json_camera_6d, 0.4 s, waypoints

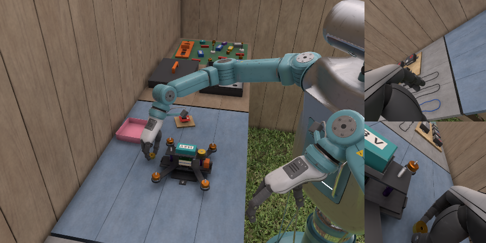R -109 119 1102, -1 83 56, -55 46 -70, 10, tips 15 30 124, 15 65 125, 7 44 63. L 202 186 657, -1 83 55, 97 -13 22, 96, tips 15 12 123, 21 -106 124, 4 -106 125. Base. Camera 744, 1 -83 -55
{"right": {"position": [-0.109, 0.119, 1.102], "rotation": [0.836, 0.312, -0.452, -0.549, 0.459, -0.698], "gripper": 0.010, "thumb": [0.015, 0.030, 0.124], "index": [0.015, 0.065, 0.125], "middle": [0.007, 0.044, 0.063]}, "left": {"position": [0.202, 0.186, 0.657], "rotation": [-0.255, -0.538, 0.804, 0.967, -0.134, 0.217], "gripper": 0.096, "thumb": [0.015, 0.012, 0.123], "index": [0.021, -0.106, 0.124], "middle": [0.004, -0.106, 0.125]}, "base": [0.000, 0.000, 0.000]}

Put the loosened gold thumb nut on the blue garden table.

{"right": {"position": [-0.110, 0.133, 1.111], "rotation": [0.833, 0.318, -0.453, -0.553, 0.455, -0.698], "gripper": 0.000, "thumb": [0.016, 0.041, 0.121], "index": [0.016, 0.054, 0.122], "middle": [0.007, 0.044, 0.063]}, "left": {"position": [0.202, 0.186, 0.657], "rotation": [-0.254, -0.538, 0.804, 0.967, -0.134, 0.217], "gripper": 0.096, "thumb": [0.015, 0.012, 0.123], "index": [0.021, -0.106, 0.124], "middle": [0.004, -0.106, 0.125]}, "base": [0.000, 0.000, 0.000]}
